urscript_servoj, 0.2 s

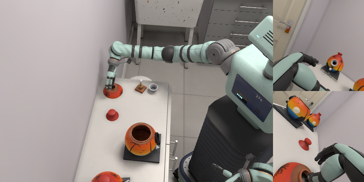R joints 23 52 23 53 124 -98 -50, 481 -544 59, 25 24 -94, 70 63 34, 32, tips 13 17 105, 18 61 105, 4 61 105. L joints -19 11 -11 141 34 -38 70, 374 132 147, 50 -83 -26, -87 -48 -11, 81, tips 13 10 103, 18 -89 104, 3 -89 105. Torso joints 244. Base. Camera 827 334 1188, -31 -54 -78, -87 50 0
servoj([0.3939, 0.9079, 0.3936, 0.9280, 2.1571, -1.7081, -0.8643]) # right
rq_move(155) # right
set_thumb([0.013, 0.017, 0.105]) # right
set_index([0.018, 0.061, 0.105]) # right
set_middle([0.004, 0.061, 0.105]) # right
servoj([-0.3334, 0.1997, -0.1981, 2.4668, 0.5947, -0.6640, 1.2178]) # left
rq_move(0) # left
set_thumb([0.013, 0.010, 0.103]) # left
set_index([0.018, -0.089, 0.104]) # left
set_middle([0.003, -0.089, 0.105]) # left
set_torso([0.244])
set_base([0.000, 0.000, 0.0000])

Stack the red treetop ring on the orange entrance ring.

servoj([0.4086, 0.8815, 0.3883, 0.8994, 2.1296, -1.6863, -0.9063]) # right
set_thumb([0.013, 0.016, 0.104]) # right
set_index([0.018, 0.062, 0.105]) # right
servoj([-0.3325, 0.1996, -0.1977, 2.4661, 0.5951, -0.6643, 1.2182]) # left
set_base([0.000, 0.000, 0.0003])
